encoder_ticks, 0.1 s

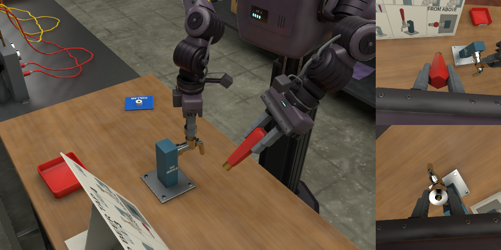R joints 122 -5 -130 84 -49 36 -138, 501 39 162, 0 0 -100, 65 76 0, 31. L joints 131 75 -123 114 -53 11 112, 537 259 266, 47 -39 -79, -42 -89 19, 30. Torso joints 743. Base. Camera 1105 616 812, -57 -55 -61, -70 71 0
3439,1989,566,3003,1486,2456,473,31,3540,2899,643,3347,1443,2178,3326,30,743,0,0,2048

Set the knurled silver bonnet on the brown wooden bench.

3446,1991,569,3005,1483,2460,473,0,3541,2900,643,3348,1443,2178,3326,0,743,0,0,2048
